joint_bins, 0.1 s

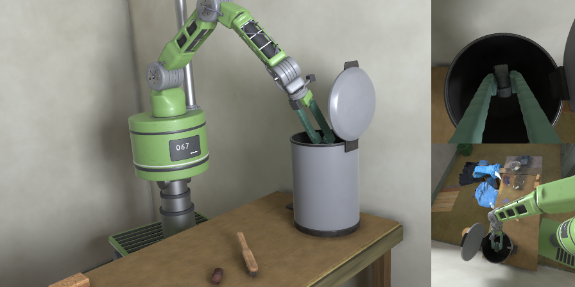R joints -15 48 86 44 49 58, 675 332 334, -4 53 -85, 96 25 11, 30. Torso joints 136. Camera 1887 -822 739, -84 48 -23, 51 85 -8

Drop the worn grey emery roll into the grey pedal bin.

128 128 128 128 128 128 0 128
